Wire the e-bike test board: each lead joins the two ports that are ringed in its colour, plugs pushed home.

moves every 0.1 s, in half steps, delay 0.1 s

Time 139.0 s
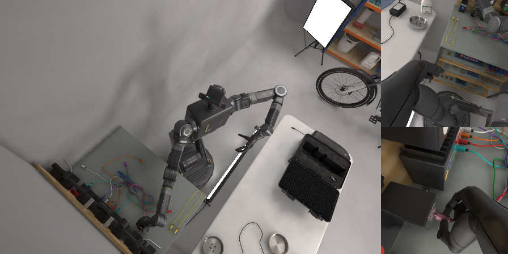C560 R472920278486584447425526561000t517537606i518559610m507545562r490543555l478542550e515878365 L636864424432566531518473595096t515512623i521394624m504394625r487393622l472396602e704810503

R495490494492508506500
R490488489494508505500
R489486485495508504500
R488486484496506502500t506527477i508468472
R485486483498504501500
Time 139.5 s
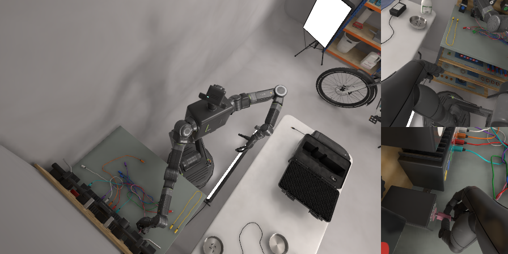C560 R472920277479581446428525565000t515539605i518561610m507545562r490543555l478542550e516877364 L637864425432566531518473595096t515512623i521394624m504394625r487393622l472396602e704810503

R485486483
R486486484498502501500
R486486484t509525480i509465471
R486486484
hold
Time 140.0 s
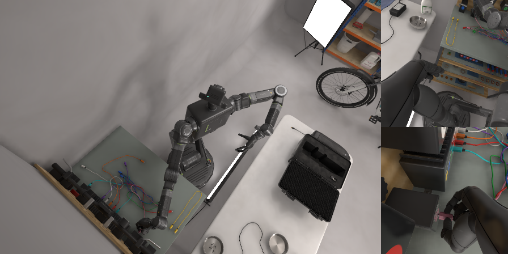C560 R471919276479582447430526567000t512541603i517563609m507545562r490543555l478542550e516874361 L637864425432566531518474595096t515512623i521394624m504394625r487393622l472396602e704810503

hold
R484490485
R484490485497496504500
R484492485
R486492489
R486494489
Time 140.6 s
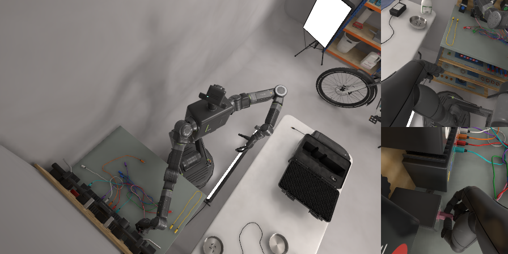C560 R471919275479582446429525566000t512541603i517564609m507545562r490543555l478542550e516874361 L637864424432566531518473595096t515512623i521394624m504394625r487393622l472396602e704810503

hold
R486496489
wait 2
R494496496t509521484i508466475m500499501r500500501l501499501
R501498502t507510494i505478487m500499505r500500503l501498503
R502498504t505494501i501494496m500499508r500498508l501499505
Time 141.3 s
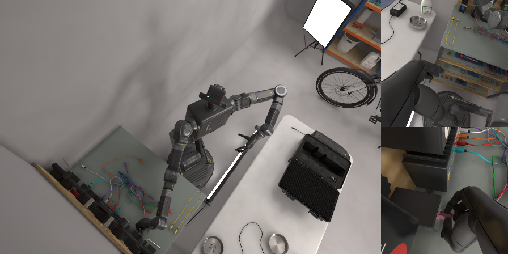C560 R471919275479581446429525566000t513541603i517564609m507545563r490543556l478542551e516874361 L637864425432566531518474595096t515512623i521394624m504394625r487393622l472396602e704810503

R504498503t504489503i500502498m500501508r500498505l500498505
Rt504489503m500500506r500499504l500499503
R506496504i500504500m500500502r500500502l500500502
R510492511t501498500i500502500m500500502r500500502l500500502
R511488519t500501500m500499502r500500502
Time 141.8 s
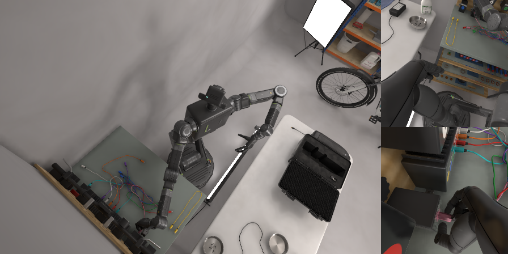C560 R471919276479581445429525565011t518528607i518565607m507544572r490541563l478540556e516876362 L636864424432566531518473595096t515512623i521394624m504394625r487393622l472396602e703810503

R514484531i500499500r500500502l500500502
R517482541t499501500
R519482546r500499501l501500501
R518482543r500499501
R511488528
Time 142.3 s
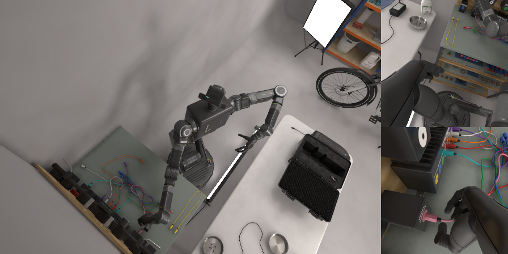C560 R475916284479581445429525565010t518529607i518565608m507543574r490541565l478540559e518884369 L636864424432566531518473595096t515512623i521394624m504394625r487393622l472396602e704810503

hold
hold
hold
hold
hold
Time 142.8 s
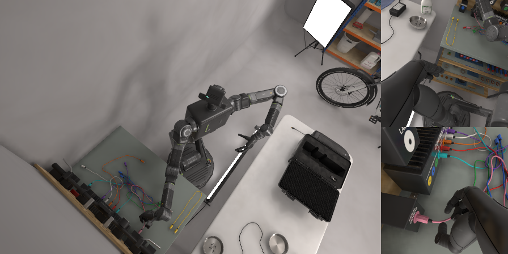C560 R476914287479581445429525565009t517530607i518565608m507543574r490540566l479540559e518886372 L636864424432566531518473595096t515512623i521394624m504394625r487393622l472396602e704810503

R500496500
hold
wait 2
R498510490499496498500
R492522479497494499500
R490528474498492501500
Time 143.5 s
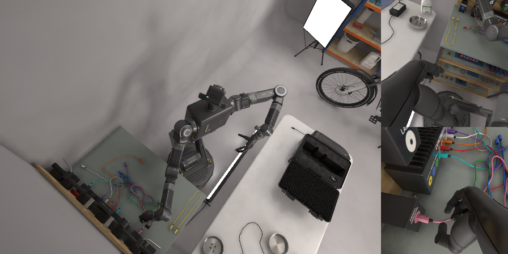C560 R476915286479581445428526565009t517530607i518565608m507543574r490540566l479540559e518886372 L636864424432566531518473595096t515512623i521394624m504394625r487393622l472396602e704810503

R491526476498490501500
R493518481498492501500
R495510489498494501500
R497504495
hold
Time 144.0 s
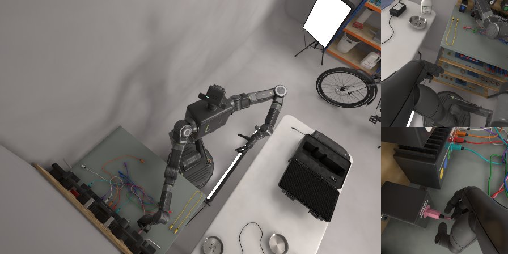C560 R474921281483580443424526559009t517530607i518565608m507543574r490540566l479540559e517884370 L636864424432566531518473595096t515512623i521394624m504394625r487393622l472396602e704810503

hold
Rm499500500
hold
Rr499500500
hold
R501500502
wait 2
Rm500501500
hold
Rr501501500
Rt500505500i500495500m500500501r501500500
hold
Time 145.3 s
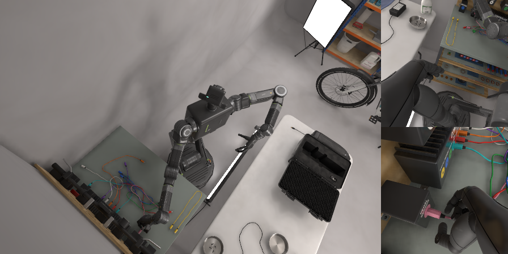C560 R474921280483580442424526559009t517530607i518565608m506544574r490540566l479540559e517884370 L636864424432566531518473595096t515512623i521394624m504394625r487393622l472396602e704810503

Ri500495500
Ri500495500
Rt500501500i501495500
Rt500501500i501495500
Rt500502500i501495500
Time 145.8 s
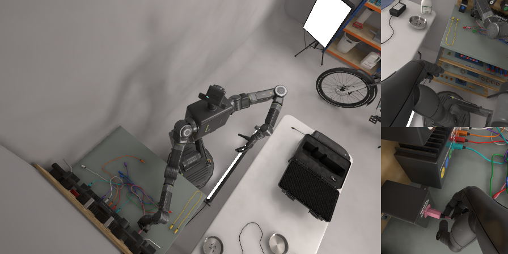C560 R474921280483580442424526559000t517535607i519557608m506544574r490540566l479540559e517884370 L636864424432566531518473595096t515512623i521394624m504394625r487393622l472396602e704810503

Rt500503500i500495500
Rt500503500i500495499
Rt500503500i500495499
Rt500504499i501495498
Rt500505499i500499499
hold
Rt501504498i501495497m500500499r500500499
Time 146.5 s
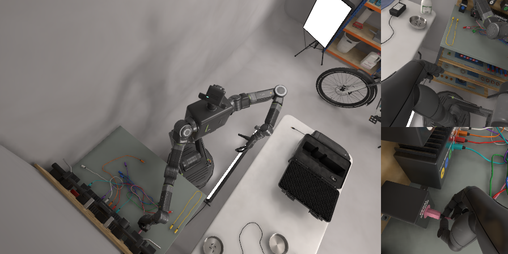C560 R474921281483580442424526559000t517539607i519554609m506544574r490540566l479540559e517884370 L636864424432566531518473595096t515512623i521394624m504394625r487393622l472396602e704810503

Rt501507495i502490494m500500497r500500497l500500498
Rt502510493i503487492
R497496499m500500497r500500497l501500497
R496494497m500500497r500500497
R493492494m500500497l501501498
R492494493m500500497r500500497l500500498
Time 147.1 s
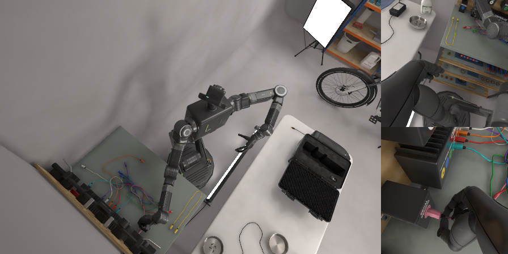C560 R474921280483580443424526559000t518540606i519553608m506544571r491540562l479540556e517884370 L636864424432566531518473595096t515512623i521394624m504394625r487393622l472396602e704810503

R490494489i502489494m500500497l500500498
R489492485m500500497r499500497l500500498
R488490484m500500497l500501498
R487490482m500500497r500501498l500501498
R485488478m500500497r500501498
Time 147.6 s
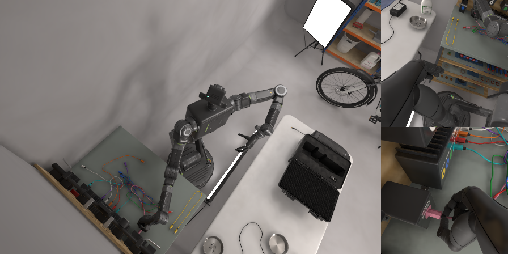C560 R474921280483581443424526559000t518540605i520553607m506544566r490540559l479540553e516883368 L637864425432566531518474595096t515512623i521394624m504394625r487393622l472396602e704810503

R485486478m500501498l500501498
Rr500501499
R484486479
Rr500502499
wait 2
R492490488t500508496i501491495m500500501r499500500l500500501
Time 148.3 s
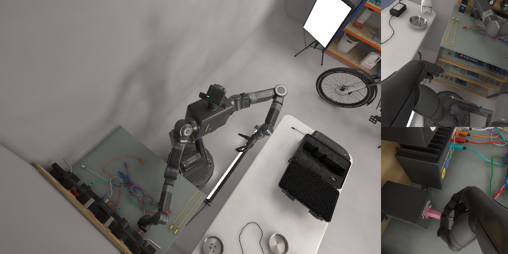C560 R474921280483581443424526560000t518540605i520553607m506545563r490543556l478542551e516882368 L637864425432566531518474595096t515512623i521394624m504394625r487393622l472396602e704810503

R498496496t500501499i500499498m500499505r499499502l500500503
R499498498t499492501i498508500m500498508r500498507l501498507
R499498498t499490502i496511501m500500506r500498505l501498504
R502498504t499489502i497512502m500500506r500499504l500499503e493502503
R503498507t500495501i498508501m500500505r500500504l500500502
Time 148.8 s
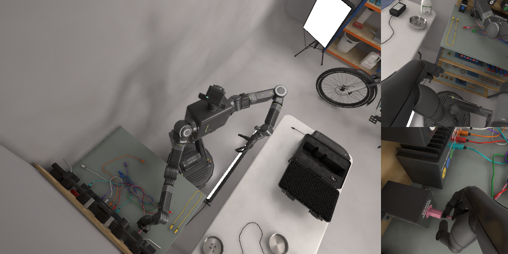C560 R474921280483580442424526559005t518532606i518561607m506544570r490541562l479540556e517884369 L636864424432566531518473595096t515512623i521394624m504394625r487393622l472396602e703810503

R503498507i499502500r500500505
R505500506i500499500m500500503r500500505
Rr500500505l500500501
R502498504m500501502
R502494508
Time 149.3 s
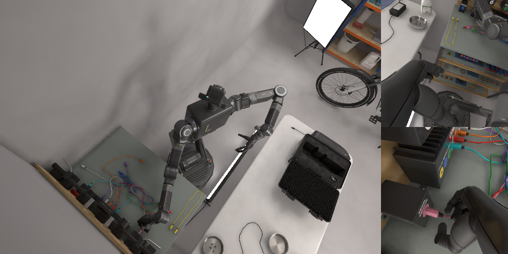C560 R475921281483580442424526559010t518529607i517565608m506543575r490540568l478540558e516884370 L636864424432566531518473595096t515512623i521394624m504394625r487393622l472396602e704810503

R504488514m500501501l501499501
R506480517r500500499
R507472519m500500499
R506470522r500500498
R506474522r500500498
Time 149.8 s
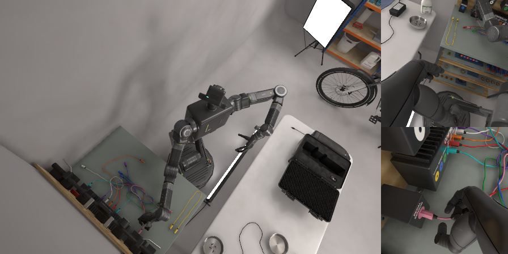C560 R476917285483580442424526559010t518529607i517565608m506544576r490540569l479539559e516887373 L636864424432566531518473595096t515512623i521394624m504394625r487393622l472396602e704810503

R505482515m500500499r500500498
hold
Rr500500499
hold
hold
hold
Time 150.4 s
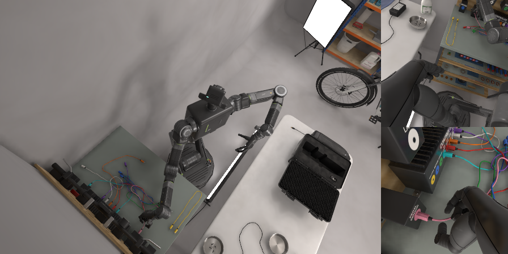C560 R477914287483580442424526559010t518529607i517565608m506544574r490540567l479539559e516888375 L636864424432566531518473595096t515512623i521394624m504394625r487393622l472396602e704810503

R509482514
R518468529500496500500
R523462540501482502500
R521466541504466503500
R517474541504454503500
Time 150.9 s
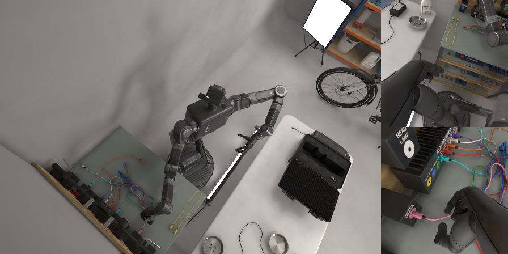C560 R480909293487580441419525553010t518529607i517565608m506544574r490540567l479539559e516891379 L636864424432566531518473595096t515512623i521394624m504394625r487393622l472396602e704810503

R512480536503448505500e455524565
R511486532503442505500
R510488531503438505500
R508490532501436506500
R507492530501436506500
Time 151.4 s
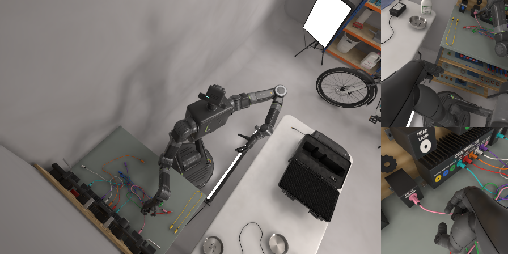C560 R484905302512582443402521508010t518529607i517565608m506544574r490540567l479539559e506897395 L636864424432566531518473595096t515512623i521394624m504394625r487393622l472396602e704810503

R506494528501436506500e440494566
R507496525499436507500e437488563
R507498525499436507500
R507500523498436505500
R506502522496434506500
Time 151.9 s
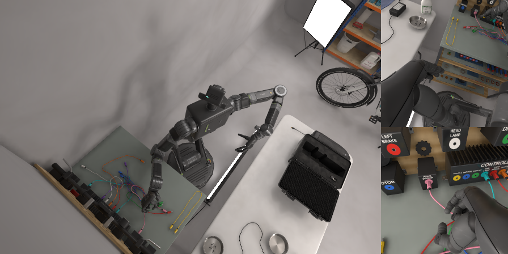C560 R487904309536583457412514454010t518529607i517565608m506544574r490540567l479539559e491896411 L636864424432566531518473595096t515512623i521394624m504394625r487393622l472396602e704810503

R506504522496434506500
R506506522495436504500
R506508522495436504500
R507510519495436504500
R506510517495438503500
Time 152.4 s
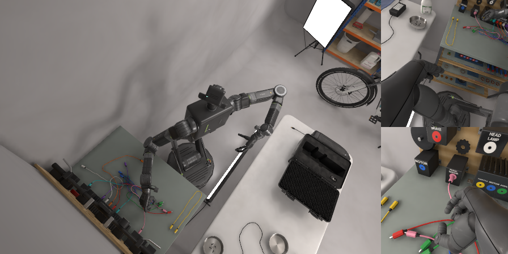C560 R488906316550584480451508413010t518529607i517565608m506544574r490540567l479539559e479888421 L636864425432566531518473595096t515512623i521394624m504394625r487393622l472396602e704810503

R507512514495440503500
R507516514495440503500
R507518514494442501500
R506520513494444501500
R505522511494448501500
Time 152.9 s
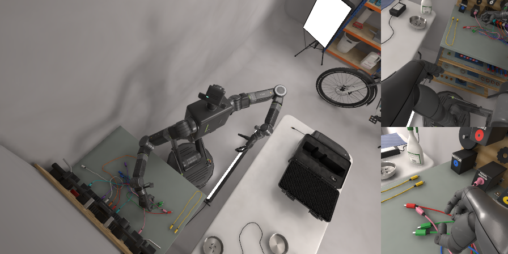C560 R489910321554584503501503400010t518529607i517565608m506544574r490540566l479539559e471881420 L636864424432566531517473595096t515512623i521394624m504394625r487393622l472396602e704810503

R506526508496454500500
R505526506496470500500
R504526505498484501500
R504516503500494500500
hold
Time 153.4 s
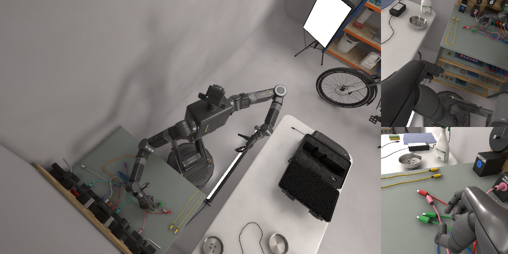C560 R490917323551585515529500404010t518529607i517565608m506544574r490540566l479539559e471880414 L636864424432566531517473595096t515512623i521394624m504394625r487393622l472396602e704810503

hold
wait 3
R501498497
hold
hold
hold
